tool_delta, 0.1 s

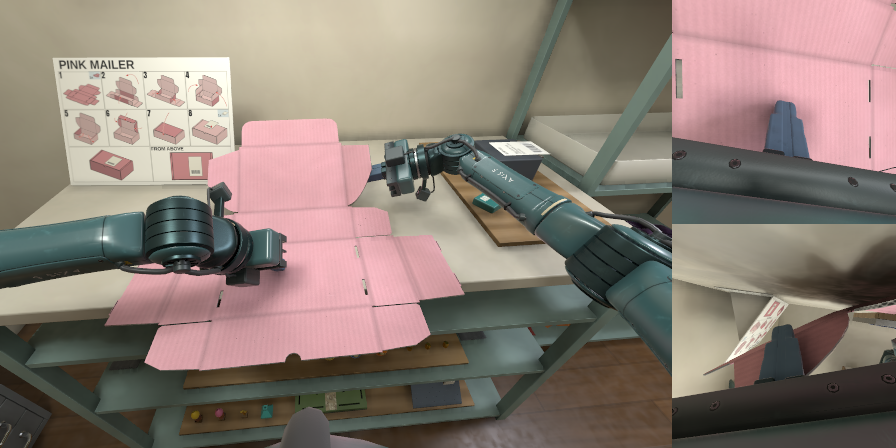R 41 307 547, -93 34 17, -5 35 -94, 0. L -102 359 337, 30 80 53, 95 -28 -11, 0. Base. Camera 1237, 0 62 78, 100 0 0

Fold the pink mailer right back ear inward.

R473507494500497469500 L494499508500498499500 B500500500
